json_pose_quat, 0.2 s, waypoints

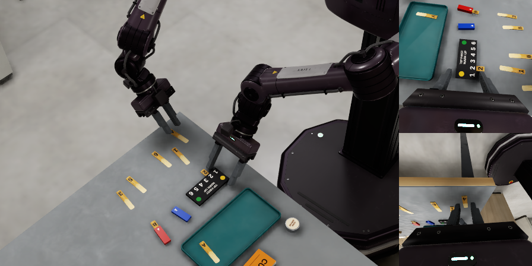R 532 -308 30, -2 58 -82, -100 -3 0, 25. L 559 -110 16, 61 -4 -79, -7 -100 0, 66. Camera 1272 549 1437, -43 -44 -79, -65 75 -6
{"right": {"position": [0.532, -0.308, 0.030], "rotation": [0.210, -0.685, 0.663, 0.218], "gripper": 0.025}, "left": {"position": [0.559, -0.110, 0.016], "rotation": [0.009, 0.946, -0.033, 0.324], "gripper": 0.066}}

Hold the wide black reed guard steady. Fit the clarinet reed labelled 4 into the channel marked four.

{"right": {"position": [0.531, -0.311, 0.021], "rotation": [0.209, -0.685, 0.663, 0.218]}, "left": {"position": [0.559, -0.110, 0.014]}}
